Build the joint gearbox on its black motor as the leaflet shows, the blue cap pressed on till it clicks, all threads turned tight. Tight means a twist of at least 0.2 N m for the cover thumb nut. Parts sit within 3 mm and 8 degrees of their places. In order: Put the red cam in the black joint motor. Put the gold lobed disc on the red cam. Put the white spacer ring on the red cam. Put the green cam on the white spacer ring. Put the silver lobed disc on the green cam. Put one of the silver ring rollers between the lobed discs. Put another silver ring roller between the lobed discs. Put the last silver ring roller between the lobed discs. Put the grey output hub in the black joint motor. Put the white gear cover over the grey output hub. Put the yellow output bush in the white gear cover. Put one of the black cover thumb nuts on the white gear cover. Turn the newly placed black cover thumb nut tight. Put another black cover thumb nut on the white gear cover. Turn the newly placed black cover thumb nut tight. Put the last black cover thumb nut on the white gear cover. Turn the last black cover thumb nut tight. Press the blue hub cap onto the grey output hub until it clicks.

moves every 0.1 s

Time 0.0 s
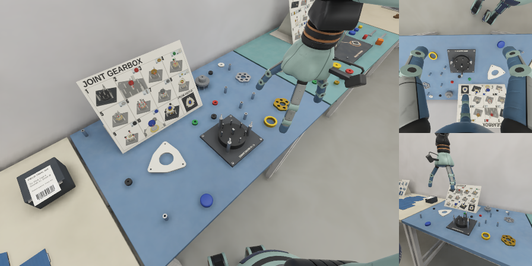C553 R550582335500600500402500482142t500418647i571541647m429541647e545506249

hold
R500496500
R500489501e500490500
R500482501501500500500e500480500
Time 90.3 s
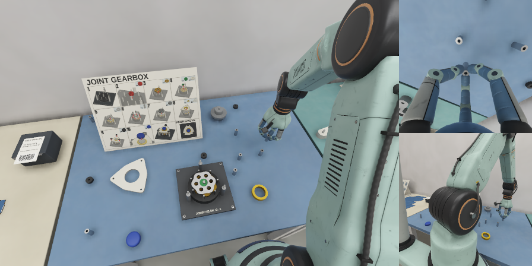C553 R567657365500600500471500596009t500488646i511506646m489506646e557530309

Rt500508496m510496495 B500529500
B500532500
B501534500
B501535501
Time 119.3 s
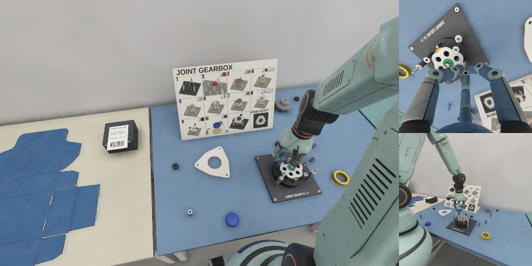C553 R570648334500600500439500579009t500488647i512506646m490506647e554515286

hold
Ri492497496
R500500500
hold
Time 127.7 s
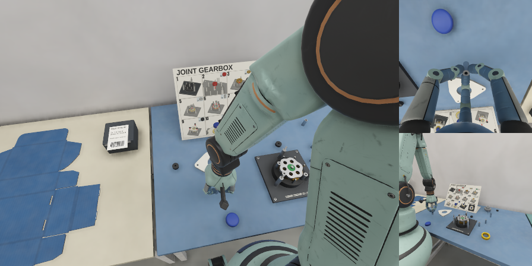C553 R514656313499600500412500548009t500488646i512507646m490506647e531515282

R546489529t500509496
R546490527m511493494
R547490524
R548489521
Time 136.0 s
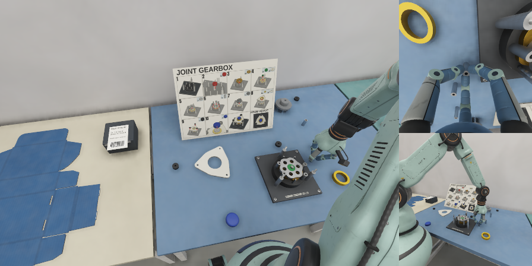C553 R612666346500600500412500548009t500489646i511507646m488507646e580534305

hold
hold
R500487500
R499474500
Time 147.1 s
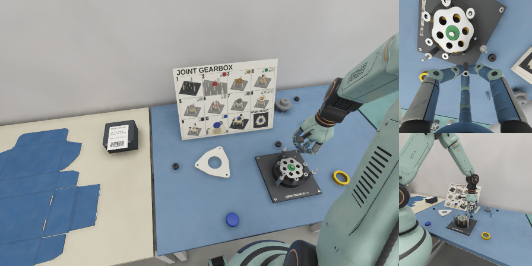C553 R589647345500600500499500600009t500489646i511507646m488506646e563520293

R463489492500517501500
R472499494499512501500i491493494m511495494
R484509497499507501500
R495510499
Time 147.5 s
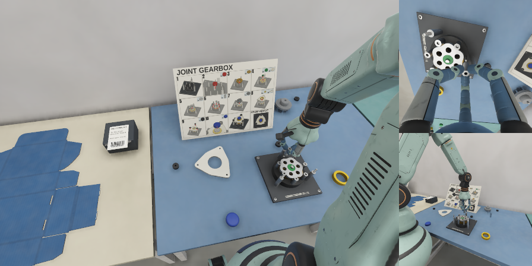C553 R577646342500600500517500598009t500489646i511506646m488506646e558518290

R499506500
hold
hold
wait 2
R501501500
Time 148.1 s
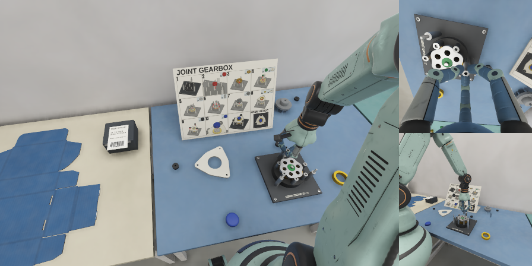C553 R577648342499600500518501598009t500489646i511506646m489506646e558518291

R501502499499500499500
R500503500
R500505500
R500505500
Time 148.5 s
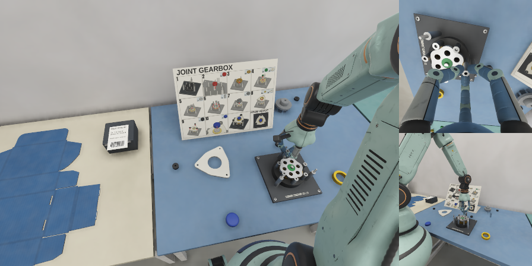C553 R577650342500600499518501598009t500489646i511506646m489506646e558519292

R500504501
R499504501
R500505500
R500506499
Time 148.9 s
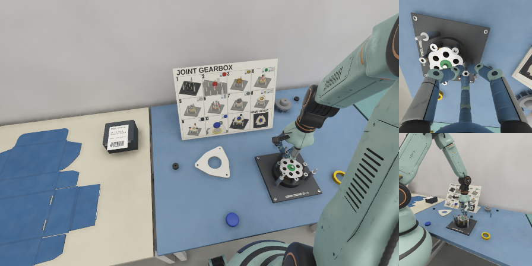C553 R577652342500600499518501598009t500489646i511506646m489506646e558520294

R500506499
R500505500
R500505500
R500505499
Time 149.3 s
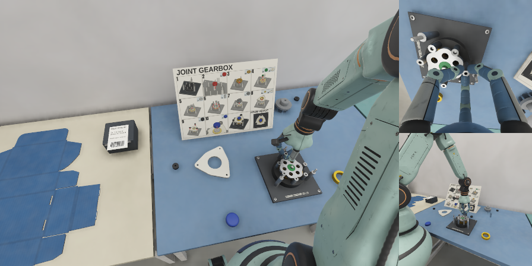C553 R577654342500600499518501598009t500489646i511506646m489506646e559521296

R500505499
R500504500
R500503500
hold
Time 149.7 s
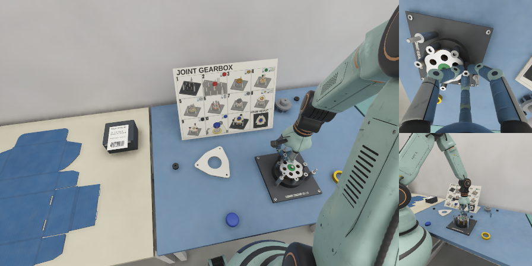C553 R577656342500600499518501598009t500489646i511506646m489506646e559522297

Rt500507496i492495496m508497496
R500500500t500503499i497498499m503499499
Rt500499500i501500500m499500500
Rt500497500i502501500m497501500
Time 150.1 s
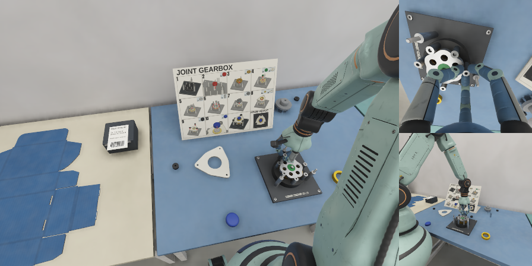C553 R577656342500600499518501598011t500488647i512507647m488507646e559522297

Rt500496500i503502500m497502500
hold
Ri502501500m499500500
Rt500498500m499500500
Rt500498500
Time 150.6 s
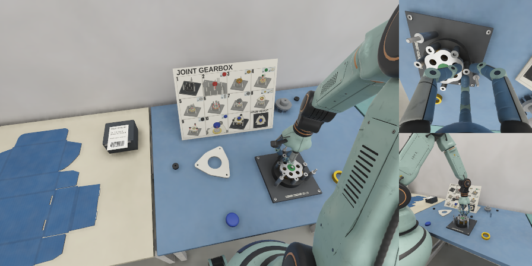C553 R577656342500600499518501598019t500483646i515509646m485508646e559522297

Rm500501500
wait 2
R500487500
R501473502t500496500i504502500m496502500
R507468509
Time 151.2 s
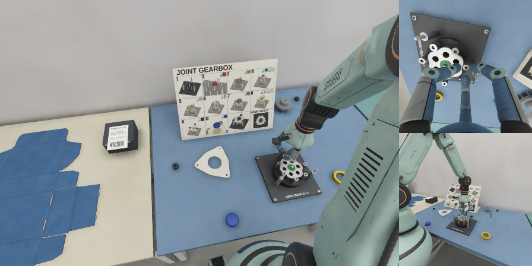C553 R577650342500600499518501598020t500482647i516509646m484509646e558519293

R515471519
R524487530
R530504537
R532513541
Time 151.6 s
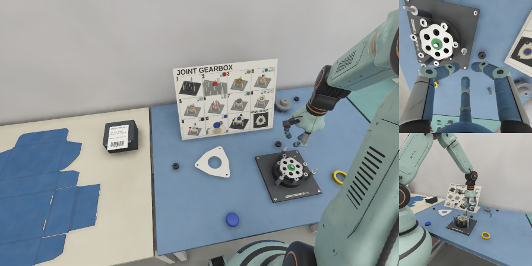C553 R586644354500600498518502598027t500478647i519511647m481511646e562522297

R533514541
R533515540501500500500
R532514539
R531515540
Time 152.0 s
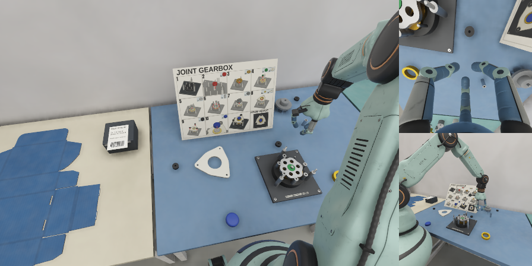C553 R601650371499600498518502598028t500478647i519511647m481511646e571535310

R532515541
R531515540502500499500
R530514538
R523513529
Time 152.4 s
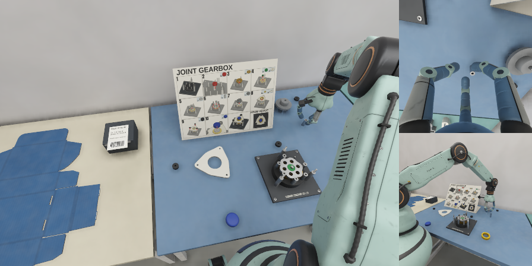C553 R614656388499600499518501598028t500478647i519511647m481511646e580553321

R514512518
R506507509
R502503502501500500500
hold
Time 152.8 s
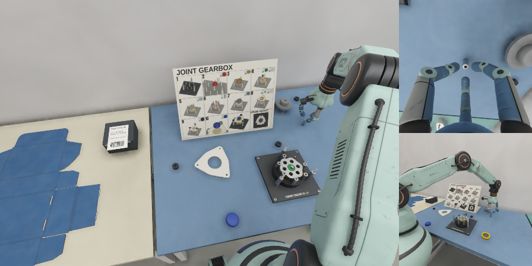C553 R618659393499600500518500598028t500478647i519511647m481511646e582560324

R500500500
R500501501
R501507501
R502514501
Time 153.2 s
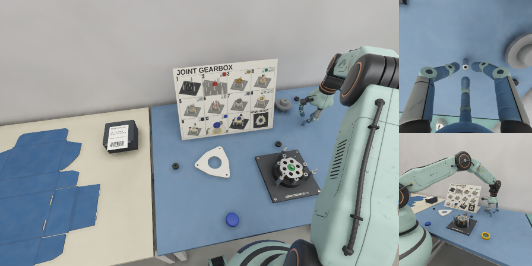C553 R619660393499600500518500598028t500478647i519511647m481511646e582561324

R501516501
R500513501
R500507500
hold
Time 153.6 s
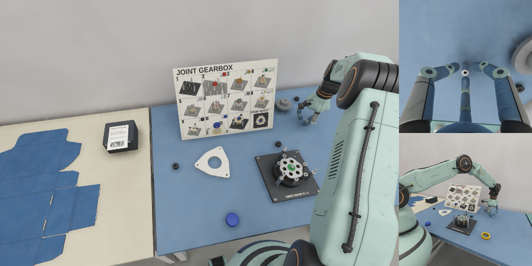C553 R619666394499600500518500598028t500478647i519511647m481511646e583564325

hold
R500500500t500505500i496498500m504498500
hold
Rt500505500i496498500m504498500
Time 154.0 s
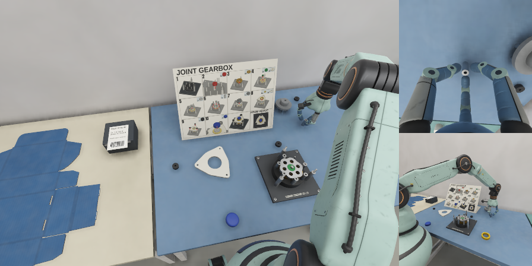C553 R619666394499600500518500598020t500483647i516509647m484509646e583564325

Rt500505500i496498500m504498500
Rt500505500i496498500m504498500
Rt500505500i496498500m504498500
Rt500505500i495497500m504497500
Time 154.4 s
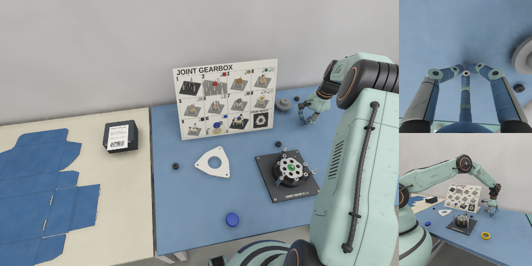C553 R619666394499600500518500598012t500488647i513507647m488507647e583564325

Rt500500499i499500500m502499500
Rt500503498i495497497m504497497
Rt500506496i491495494m508495494
Rt500509495i489493493m511494493
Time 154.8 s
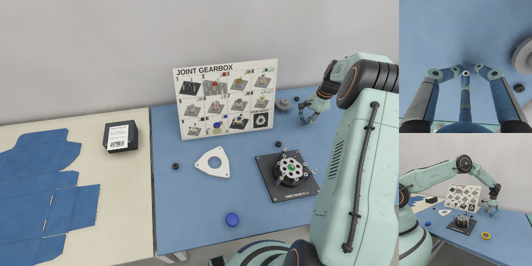C553 R619666394499600500518500598009t500488646i511507646m489506646e583564325

Rt500509496i490494494m510495495
hold
hold
R498491496500501500500
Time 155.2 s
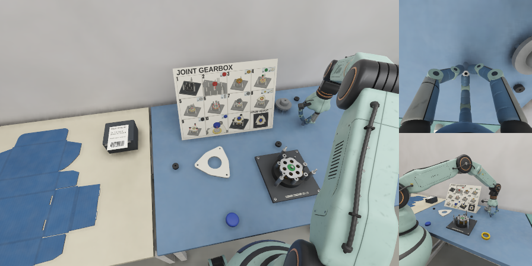C553 R619666393499600500518500598009t500489646i511507646m489506646e583564325

R494483490500502500500
R486482477500505500500
R478485465500507500500
R475485458500508500500
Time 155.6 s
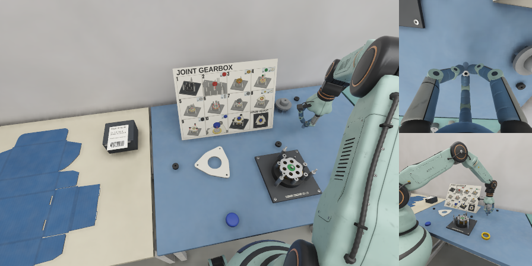C553 R612658382500600501526499597009t500489646i511507646m489506646e579550319

R474486457499509500500
R474486457499509501500
R474486457499509501500
R474487457499509501500
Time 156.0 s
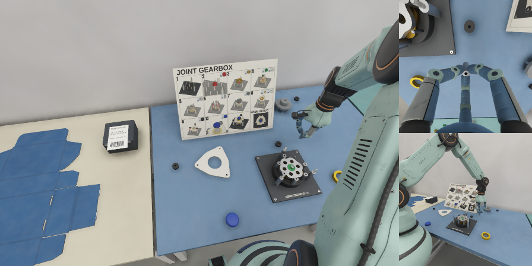C553 R600652363500600501539499592009t500489646i511507646m489506646e571533308

R473486456499509500500
R474486457499508500500
R475487459499508501500
R482493470499506501500
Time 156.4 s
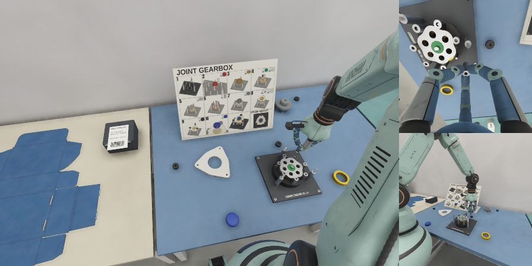C553 R589647346499600501550499587009t500489646i511507646m489506646e564521294

R489499481499504501500
R495502491i491493495
R498502498
R500502500
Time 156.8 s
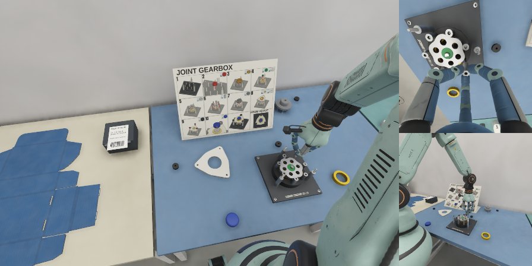C553 R587648342499600500552500585009t500489646i511506646m489506646e562519291

R500501500
hold
hold
R500500500501500499500
R501501499
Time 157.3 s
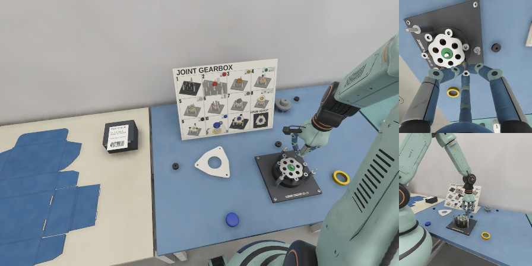C553 R587648342499600501552499585009t500489646i511506646m489507646e562519291

R501502499501500499500
R500504499
R500505500
R500505500
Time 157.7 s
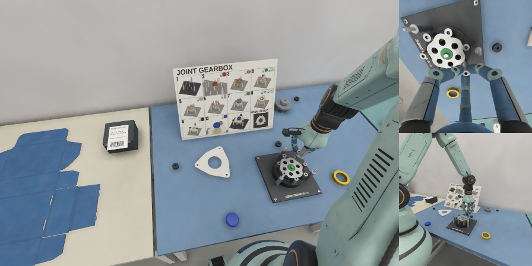C553 R587650342500600502552498585009t500489646i511506646m489507646e562520292

R500505501
R500505500
R500505500501500500500
R500505500
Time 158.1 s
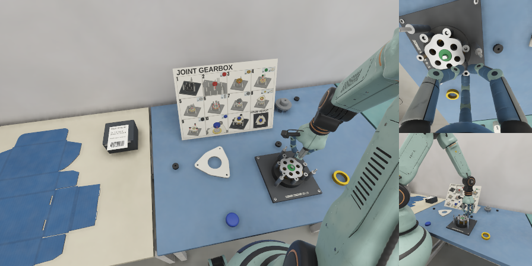C553 R587652342500600502552498585009t500489646i511506646m489507646e563520293

R500506499
R500506499
R500505500
R500505500
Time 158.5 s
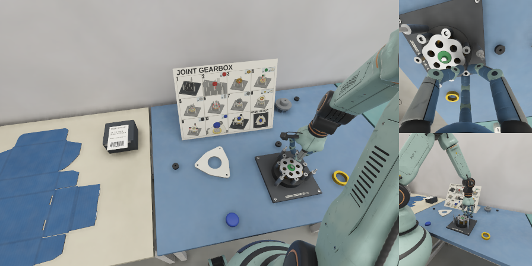C553 R587654341500600503552498585009t500489646i511506646m489507646e563521295

R500505500
R500504500
hold
hold
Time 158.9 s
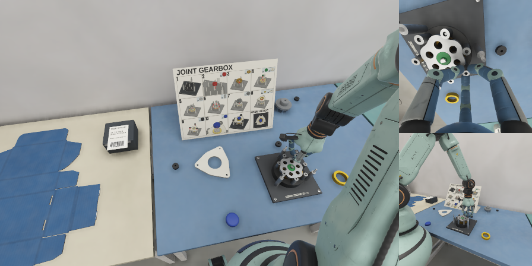C553 R587656341500600502552498585009t500489646i511506646m489507646e564522296

R500500500t500505498i494496497m506497497
Rt500501500i499499500m501499500
Rt500498500i502501500m498501500
Rt500496500i503502500m497502500
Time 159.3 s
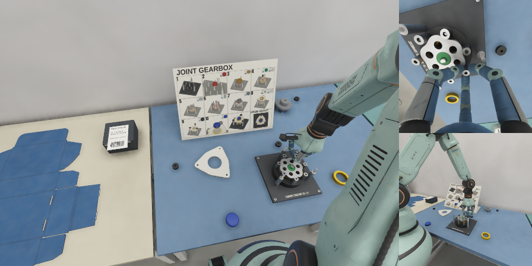C553 R587656341500600503552498585012t500487647i513507647m487507646e564522296

Ri503502499m497502499
hold
Rt500498500i501501500m499501500
Rt500498500m499500501
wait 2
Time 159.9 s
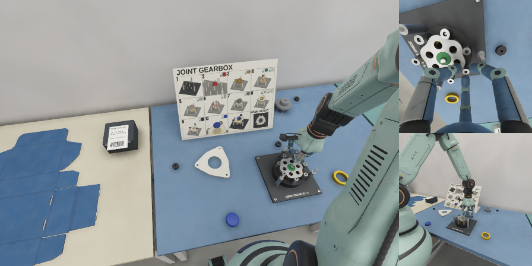C553 R587656341500600503552498585019t500483647i515509646m485509646e564522296

R499489501
R497478503t500494500i505503500m495503500
R490472511t500483500i515509500m485509500
R483472520499500500500
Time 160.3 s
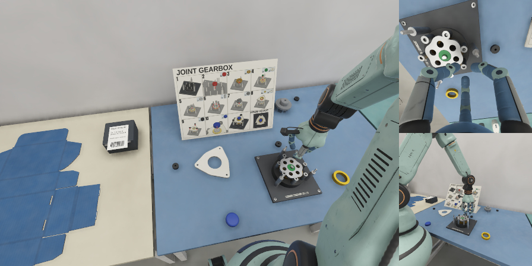C553 R585648344500600503552497585030t500476647i519512646m480511647e561519292

R476482529t500489500i511506500
R472495534499500501500
R471504536499500501500
R472509535
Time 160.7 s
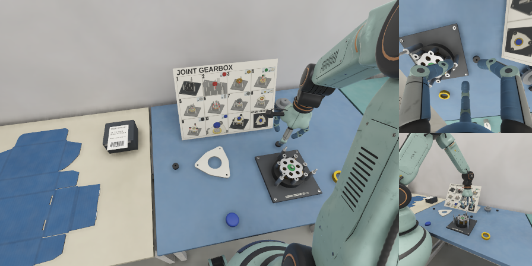C553 R574644357500600501552499585054t500465647i530517646m470517647e556522297

R474517531
R479525524500500501500
R488525514
R496521506
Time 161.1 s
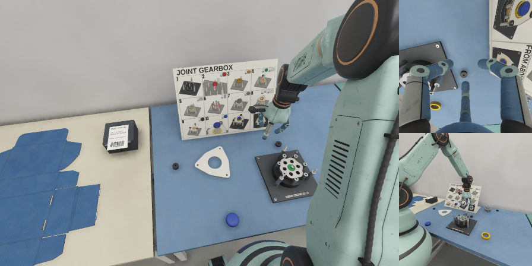C553 R565653368499600500552500585054t500465647i530518646m470518647e554529307

R499512501
hold
hold
hold
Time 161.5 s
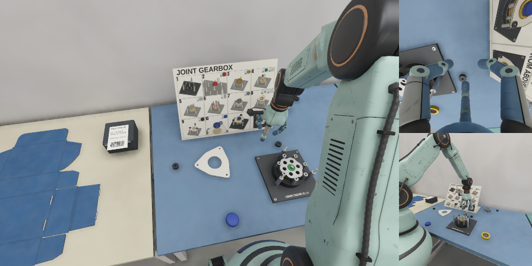C553 R565656369499600500552500585054t500465647i530518646m470518647e554531309

hold
B500497500
B500493500
B500488500
B500483500
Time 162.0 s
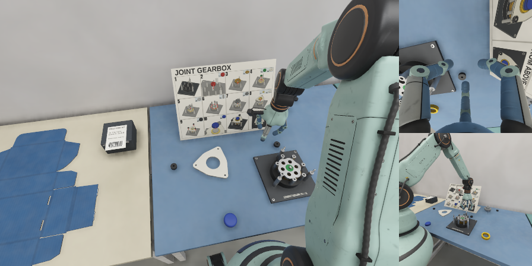C553 R565656368499600501552500585054t500465647i530518646m470518647e555531309

B500479500
B500475500
B500472499
B500468499
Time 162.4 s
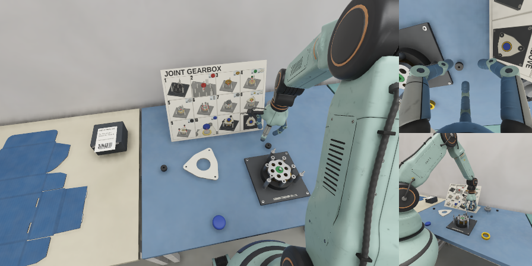C553 R565656368499600501552500585054t500465647i530518646m470518647e554531309

B500465500
B500465500
B500464500
R499500500 B500463499
